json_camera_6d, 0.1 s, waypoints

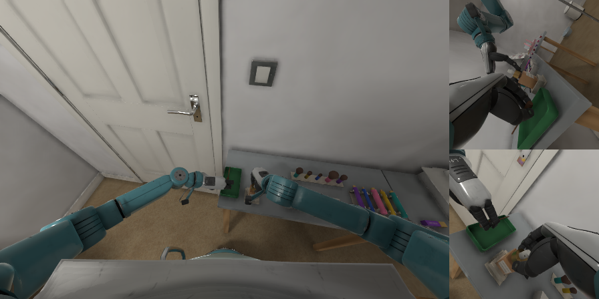R 127 151 612, -1 63 78, -8 -78 63, 23, tips 15 25 124, 21 64 125, 4 62 125. L 8 162 669, 44 28 86, -90 12 42, 9, tips 15 -33 123, 21 -57 125, 4 -58 126. Base. Camera 678, 0 -63 -78
{"right": {"position": [0.127, 0.151, 0.612], "rotation": [-0.997, 0.058, -0.056, -0.080, -0.776, 0.626], "gripper": 0.023, "thumb": [0.015, 0.025, 0.124], "index": [0.021, 0.064, 0.125], "middle": [0.004, 0.062, 0.125]}, "left": {"position": [0.008, 0.162, 0.669], "rotation": [-0.010, 0.953, -0.302, -0.900, 0.123, 0.418], "gripper": 0.009, "thumb": [0.015, -0.033, 0.123], "index": [0.021, -0.057, 0.125], "middle": [0.004, -0.058, 0.126]}, "base": [0.000, 0.000, 0.000]}

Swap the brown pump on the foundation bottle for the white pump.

{"right": {"position": [0.127, 0.151, 0.611], "rotation": [-0.990, -0.110, 0.090, 0.142, -0.774, 0.617], "gripper": 0.009, "thumb": [0.016, 0.037, 0.122], "index": [0.021, 0.055, 0.123], "middle": [0.004, 0.058, 0.124]}, "left": {"position": [0.008, 0.161, 0.668], "rotation": [-0.010, 0.951, -0.309, -0.900, 0.126, 0.417], "gripper": 0.000, "thumb": [0.015, -0.043, 0.121], "index": [0.021, -0.052, 0.124], "middle": [0.005, -0.054, 0.124]}, "base": [0.000, 0.000, 0.000]}
